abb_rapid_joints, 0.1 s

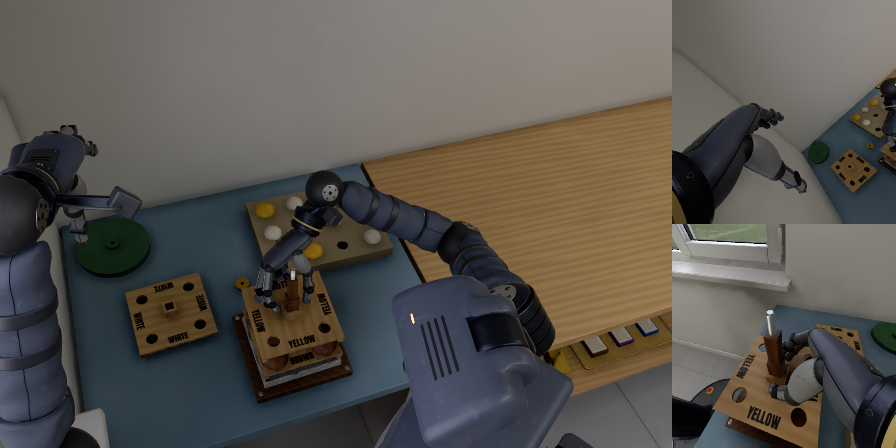R joints 45 43 -34 105 101 -85 2, 435 -121 164, -50 30 -81, 53 85 -1, 45, tips 16 16 124, 24 76 125, 7 76 125, -10 42 59, -21 40 53. L joints 108 26 -34 72 81 -99 4, 550 140 594, 24 -24 -94, -67 67 -34, 96, tips 15 12 123, 21 -106 124, 4 -106 125, -13 -107 122, -28 -104 102. Torso joints 702. Base. Camera -2 390 1199, 36 -53 -77, -78 -63 7
T_ROB_R: MoveAbsJ [44.7,42.6,-33.8,104.8,101.4,-85.2,1.7], vmax, fine, tool0;
T_ROB_R: g_MoveTo 45.5;
T_ROB_R: Set_thumb [15.6,15.7,124.2];
T_ROB_R: Set_index [24.0,76.0,125.1];
T_ROB_R: Set_middle [7.1,76.3,125.1];
T_ROB_R: Set_ring [-10.2,42.2,58.6];
T_ROB_R: Set_little [-21.2,40.0,53.3];
T_ROB_L: MoveAbsJ [108.0,26.1,-33.9,71.7,81.3,-98.8,3.7], vmax, fine, tool0;
T_ROB_L: g_MoveTo 96.0;
T_ROB_L: Set_thumb [15.0,12.0,123.1];
T_ROB_L: Set_index [21.1,-105.7,124.2];
T_ROB_L: Set_middle [4.0,-106.2,125.3];
T_ROB_L: Set_ring [-12.6,-106.9,121.5];
T_ROB_L: Set_little [-28.1,-104.4,102.2];
Set_torso [702.2];
Set_base [0.0,0.0,0.0];

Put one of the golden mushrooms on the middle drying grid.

T_ROB_R: MoveAbsJ [47.4,42.1,-33.4,102.5,102.6,-87.2,1.7], vmax, fine, tool0;
T_ROB_R: g_MoveTo 46.8;
T_ROB_R: Set_thumb [15.6,16.1,124.7];
T_ROB_R: Set_index [23.9,77.7,124.9];
T_ROB_R: Set_middle [6.1,77.0,125.1];
T_ROB_R: Set_ring [-10.2,41.2,62.6];
T_ROB_R: Set_little [-20.8,39.7,56.0];
